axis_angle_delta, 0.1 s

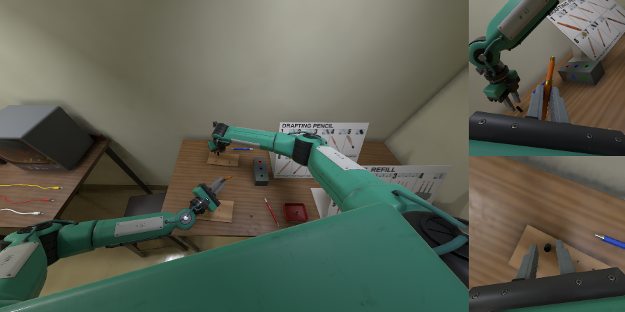R 724 -67 53, 33 10 -94, 28 -96 0, 28. L 468 -46 142, 64 -77 -9, -62 -44 -65, 12. Camera 129 -18 744, 60 -15 -78, -24 -97 0

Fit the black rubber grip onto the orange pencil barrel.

right position: 0.0 0.0 -1.6; rotation: -0.21 -0.98 -0.06 0.2
left position: 0.0 0.0 0.0; gripper: 0.0
